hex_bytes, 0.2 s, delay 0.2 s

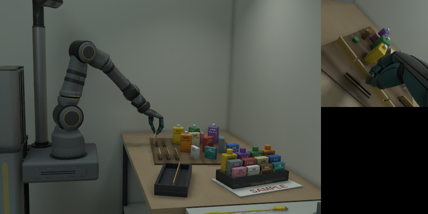R -11 399 1762, 6 100 1, 100 -6 8, 0, tips 13 33 105, 18 47 105, 3 44 106. Base. Camera 470, 0 16 99, 100 -2 0

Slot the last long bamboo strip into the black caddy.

7F68216E9800800800FFF800800800800800800800800800800800800
